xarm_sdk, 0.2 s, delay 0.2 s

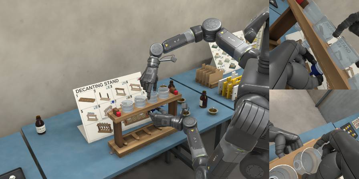R 499 -99 257, 0 0 -100, -2 100 0, 43, tips 15 7 124, 15 85 125, 7 45 65, -10 42 57, -21 41 52. L 493 -98 165, 75 -67 -2, -67 -75 -1, 14, tips 16 -26 124, 16 -66 125, 6 -45 63, -10 -43 56, -22 -42 51. Base. Camera 1 1025 910, 42 -79 -45, -89 -45 -4
right.set_servo_cartesian([498.8, -99.1, 256.6, 179.8, 0.1, -178.7])
right.set_gripper_position(377)
right.move_thumb(14.9, 7.0, 124.1)
right.move_index(15.1, 84.6, 125.4)
right.move_middle(6.5, 44.5, 65.3)
right.move_ring(-9.6, 42.2, 57.4)
right.move_little(-21.4, 40.6, 52.2)
left.set_servo_cartesian([492.7, -97.6, 165.2, -144.2, -88.5, -77.6])
left.set_gripper_position(124)
left.move_thumb(15.9, -26.5, 124.1)
left.move_index(15.9, -66.0, 124.6)
left.move_middle(6.3, -44.9, 62.8)
left.move_ring(-9.9, -43.2, 56.0)
left.move_little(-22.0, -42.1, 50.5)
base.move(0.0, 0.0, 0.0)

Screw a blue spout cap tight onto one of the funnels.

right.set_servo_cartesian([499.0, -99.3, 265.8, 179.8, 0.1, -178.7])
right.set_gripper_position(391)
right.move_thumb(14.9, 5.5, 124.1)
right.move_index(15.0, 87.3, 125.3)
right.move_middle(6.6, 44.2, 73.1)
right.move_ring(-9.6, 41.2, 63.2)
right.move_little(-21.7, 39.3, 57.5)
left.set_servo_cartesian([492.5, -97.5, 165.1, -142.0, -88.5, -79.8])
left.set_gripper_position(3)
left.move_thumb(16.8, -45.0, 118.9)
left.move_index(18.4, -47.7, 118.3)
left.move_middle(6.3, -45.0, 62.7)
left.move_ring(-10.1, -43.0, 55.8)
left.move_little(-21.6, -42.2, 50.4)
base.move(0.1, -0.1, 0.0)
